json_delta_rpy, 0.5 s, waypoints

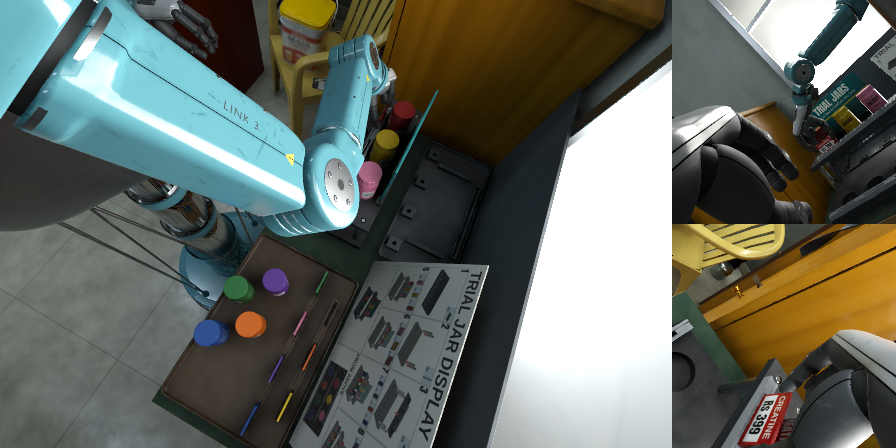R 502 -182 1028, 14 -30 -94, 90 44 0, 36, tips 15 12 124, 15 81 126, 6 44 66. L 246 141 1079, 42 -52 -75, -48 57 -67, 22, tips 15 -28 125, 21 -65 125, 4 -65 126. Base. Camera 85 -481 1578, 27 24 -93, 79 -61 7

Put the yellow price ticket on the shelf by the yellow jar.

{"right": {"position": {"x": 0.1, "y": 0.2, "z": 0.2}, "grip": 0.44, "thumb": {"thumb_x": 0.0, "thumb_y": -4.7, "thumb_z": 0.0}, "index": {"index_x": 0.0, "index_y": 4.7, "index_z": 0.0}, "middle": {"middle_x": 0.0, "middle_y": -0.5, "middle_z": 7.2}}, "left": {"position": {"x": -0.1, "y": 0.0, "z": 0.0}, "rotation": {"roll": -0.1, "pitch": -0.2, "yaw": 0.5}, "grip": 0.22, "thumb": {"thumb_x": 0.1, "thumb_y": -0.4, "thumb_z": 0.0}, "index": {"index_x": 0.0, "index_y": 0.8, "index_z": 0.0}}}
